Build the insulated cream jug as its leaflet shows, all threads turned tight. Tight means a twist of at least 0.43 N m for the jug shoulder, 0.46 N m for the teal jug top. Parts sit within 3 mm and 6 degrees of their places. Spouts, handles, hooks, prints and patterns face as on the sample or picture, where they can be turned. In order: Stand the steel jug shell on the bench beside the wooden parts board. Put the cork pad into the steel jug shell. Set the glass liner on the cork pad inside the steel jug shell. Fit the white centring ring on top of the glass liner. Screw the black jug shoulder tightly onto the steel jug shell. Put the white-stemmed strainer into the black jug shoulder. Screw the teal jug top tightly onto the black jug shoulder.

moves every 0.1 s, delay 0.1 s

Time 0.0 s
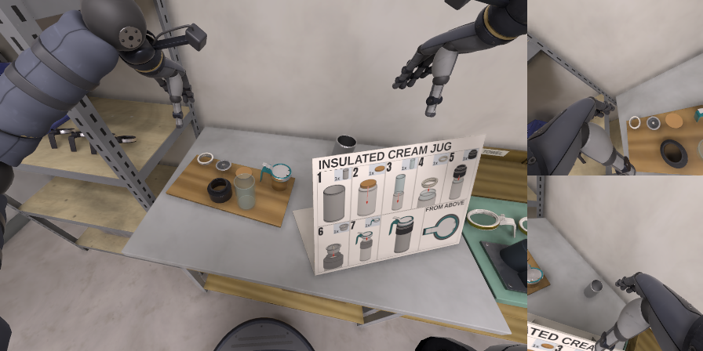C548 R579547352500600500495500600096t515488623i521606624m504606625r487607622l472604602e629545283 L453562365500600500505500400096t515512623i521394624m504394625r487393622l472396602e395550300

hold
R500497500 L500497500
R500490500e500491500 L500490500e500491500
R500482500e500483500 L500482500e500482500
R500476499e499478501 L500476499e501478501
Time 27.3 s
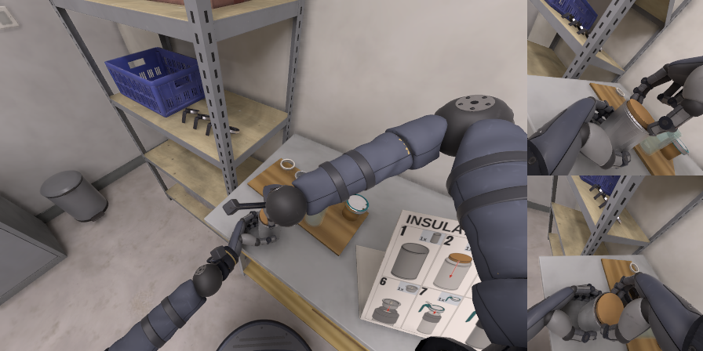C548 R507622328500600500495500600057t515511625i524582626m506582625r490541562l479540556e582544320 L505640327593519530531500405067t515493624i521412626m504411625r487413622l473414609e415627231

Rt500502500i500499500
Rt500501500i500501500m500500501 L500500500
Rt500498500i500502500m500502500
Rt500497500i500503500m500503500
Rt500496500i500504500m500505500
Rt500492500i500508500m500510501r500500501l500500501
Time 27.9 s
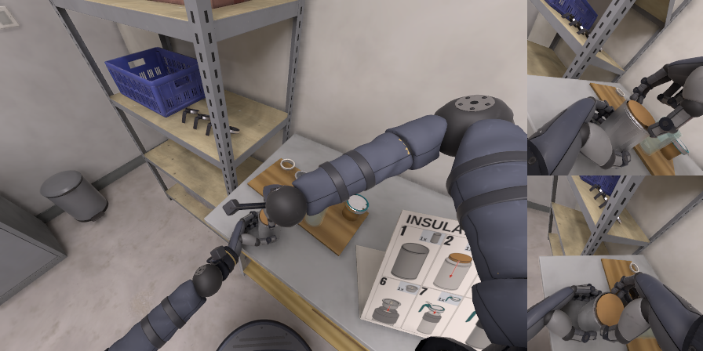C548 R507622328500600500495500600061t515508625i524585626m506583624r490541562l479540556e582544320 L505640327593519530531500405067t515493624i521412626m504411625r487413622l473414609e415627231

Ri500507500m500513501r500500502l500500502
Rm500506500r500499503
Rr500499503l500500502
Ri500501500
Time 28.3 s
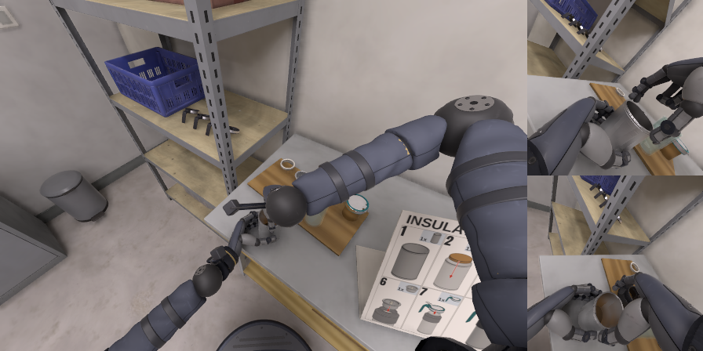C548 R507622328500600500495500600077t515501625i524592626m506594625r490541563l479540557e582544320 L505640327593519530531500405067t515493624i521412626m504411625r487413622l473414609e415627230

R501496500l500499501
R502489501r500500501l500499501
R510484503
R522483507
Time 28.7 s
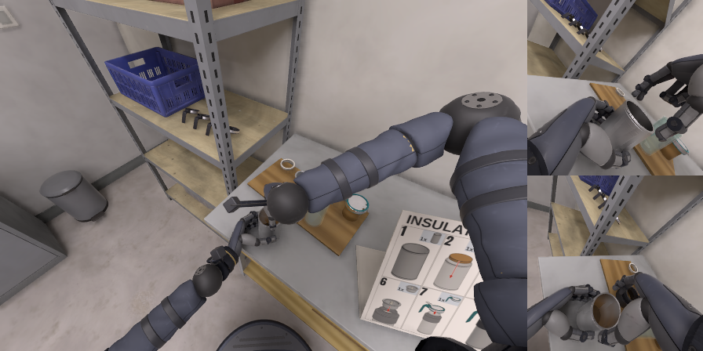C548 R507620328500600500495500600078t515501625i524593626m506593625r490540565l479539559e583542319 L505640327593519530531500405067t515493624i521412626m504411625r487413622l473414609e415627230

R535485511
R545488513
R550491514
R551492515
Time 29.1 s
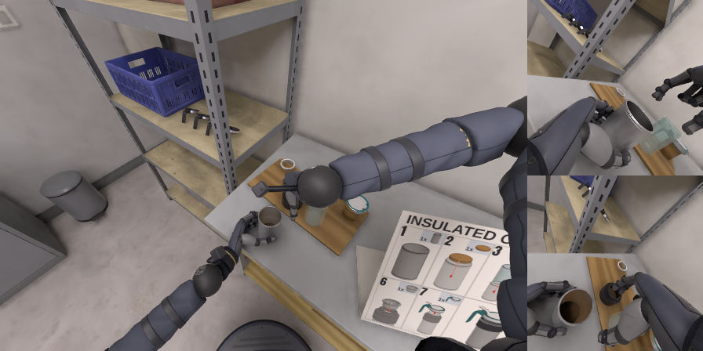C548 R523613333500600500495500600078t515501625i524593626m506593625r490540566l478539559e598538312 L505640327593519530531500405067t515493624i521412626m504411625r487413622l473414609e415627230

R546494514e542496464
R540498512
R528504509501500499500
R514509505
